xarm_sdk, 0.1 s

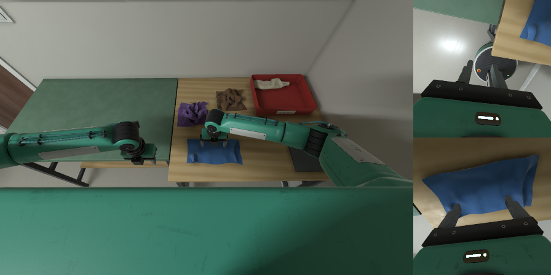R 503 -34 80, 0 0 -100, 0 -100 0, 100. L 371 245 181, 0 1 -100, 1 -100 -1, 41. Base. Head 0 60. Camera 122 2 815, 50 0 -87, 0 -100 0
right.set_servo_cartesian([502.5, -33.8, 79.6, 179.7, 0.0, -0.1])
right.set_gripper_position(776)
left.set_servo_cartesian([370.7, 244.7, 181.2, -179.6, 0.0, 0.3])
left.set_gripper_position(319)
base.move(0.0, 0.0, 0.0)
head.move(-0.1, 59.9)

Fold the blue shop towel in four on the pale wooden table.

right.set_servo_cartesian([502.4, -35.0, 74.7, 179.8, -0.1, -0.1])
left.set_servo_cartesian([370.7, 244.7, 181.2, -179.5, 0.0, 0.3])
base.move(-0.1, 0.0, 0.0)
head.move(0.0, 60.0)
